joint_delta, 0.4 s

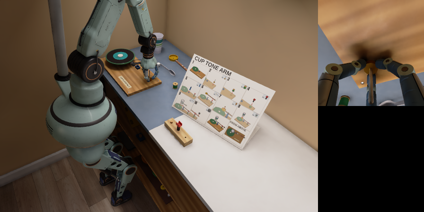R joints -13 23 130 -9 17 -19, 347 83 854, 4 0 -100, 76 65 3, 22, tips 0 -19 146, 16 9 146, -17 11 146. Torso joints 271. Base. Camera -255 -906 1716, 41 60 -69, 84 -55 3

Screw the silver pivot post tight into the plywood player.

R502500501514499964485t500516492i479489487m520486487 B500500500
